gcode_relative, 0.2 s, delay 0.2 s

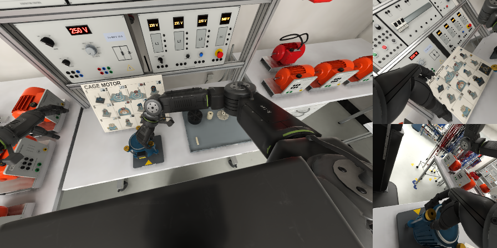R 359 107 180, 0 0 -100, -64 76 0, 11, tips 0 21 105, 26 54 106, 6 38 59, -8 35 52, -18 34 47. L 430 382 337, 38 -18 -91, -82 38 -42, 81, tips 13 10 103, 18 -89 104, 3 -90 105, -11 -90 102, -24 -88 86. Base. Camera 118 -11 721, 49 -10 -87, -20 -98 0

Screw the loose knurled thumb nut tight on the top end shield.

T1 G91 G1 X0.0 Y0.0 Z0.0 A0.0 B0.0 C0.0 S0.0
T1 M100 (thumb) 4.7 1.2 -0.1
T1 M100 (index) -3.2 -3.2 -1.2
